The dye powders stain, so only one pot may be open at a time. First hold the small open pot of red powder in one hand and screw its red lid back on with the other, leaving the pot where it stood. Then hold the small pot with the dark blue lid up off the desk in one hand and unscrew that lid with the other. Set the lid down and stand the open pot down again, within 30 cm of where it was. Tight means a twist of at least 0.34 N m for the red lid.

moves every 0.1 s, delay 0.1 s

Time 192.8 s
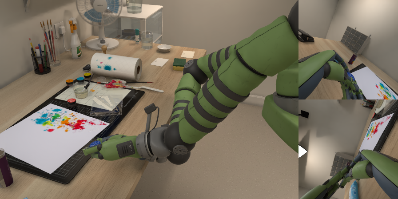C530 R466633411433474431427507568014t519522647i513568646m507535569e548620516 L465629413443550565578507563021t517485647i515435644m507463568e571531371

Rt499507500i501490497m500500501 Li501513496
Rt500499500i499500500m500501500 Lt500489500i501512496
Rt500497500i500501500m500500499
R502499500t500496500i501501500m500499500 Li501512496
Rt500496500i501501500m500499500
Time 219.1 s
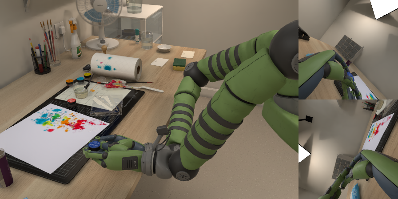C530 R464633412433469433429503570016t516521647i515567644m506537571e548622514 L464630413433523570574519565019t516483647i515433644m506463567e567545373

Rt499513500i502483494 L501499501500497500500t500482500i502520494
Rt499514500i502482494m501500497 L501499501500497500500t500478500i502523492
Ri501482494m501499497 L500499501500497500500t500474500i503526491
L500499501t500470499i503529489
Lt501467498i504532487
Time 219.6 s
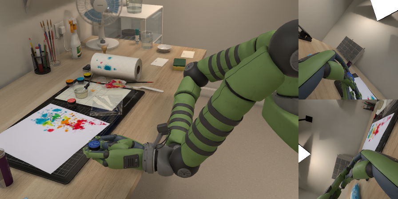C530 R464633412433469433429503570015t516522647i516567644m507537569e548622514 L464630414430523567571519568018t516482647i514433644m506463567e568545376

Lt501467497i504534485
hold
hold
L500498501500496501500
L501498502500492501500
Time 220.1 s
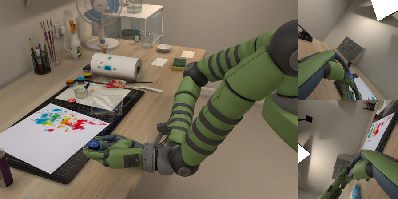C530 R464633412433469433429503570015t516522647i514567644m507537568e548622514 L464630414429523567570519568017t516480648i516433644m506463567e568545376

L501498504500489501500
L501499504500488501500
Rt497513500
L500499501499495500500
L500498500
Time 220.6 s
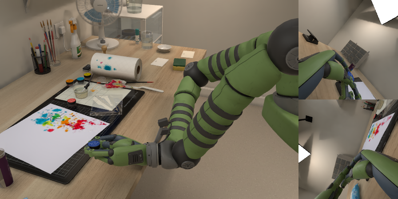C530 R464633412433469433429503570014t517523647i514568644m507537568e548622514 L464630414421522557561520577017t516480648i516433644m506463567e569546380

L500498500500499500500
Li502533486
hold
R503500498497505502500 L500497502497494499500
R503500496490512505500e496521471 L500496505492483495500
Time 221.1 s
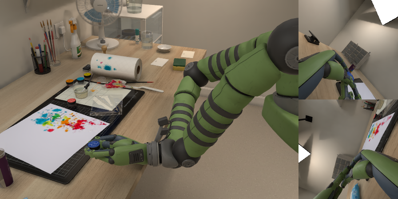C530 R464633412433469433429503570014t516523648i514568644m507537568e548622514 L464630414420523556560520578016t516479648i512432644m506463567e569546381

R503501495488515506500e492523463 L501496506490479494500
R503501496490512505500t496511499e492516471 L501497505493484495500
hold
Ri503480493
hold
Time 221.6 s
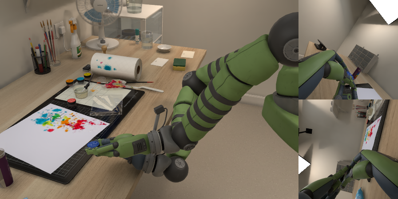C530 R464633412427458447438508578015t516523647i514568644m507537568e546628505 L463630415413532538546524586015t516478648i512431644m506463567e571545388

Lt500471497i507535485
L501498501500499499500
L501498502497495497500
L501497503495491495500
L501496503495491495500
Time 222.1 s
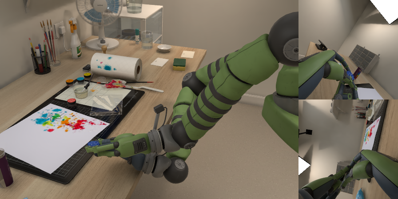C530 R464633412426458447439508579015t516522647i515567644m507537568e546628504 L463630415413533536544524586016t514478647i518431645m506463567e572544388

L501497502
Lt504470498
hold
hold
R502499500505498498500i502483495 L501497500504503499500t504477499i499531488
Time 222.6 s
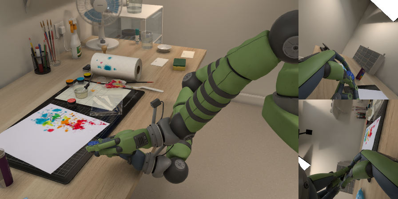C530 R464633412426458447439508579015t516522647i515567644m507537568e546628504 L464630415412539527539526588015t514477648i518431645m506463567e573544390

R502498502510496496500 L501496499507507497500t504481499i499527489
R502496503515495493500 L501496498510510496500t504485500i499525491
R502496503518495492500 L501497499511510496500t503487499i502523492
R502496502519494491500 L501498499512509498500t502488500i502521493
R501495502520494491500 L501499500513506499500t501489500i503520494
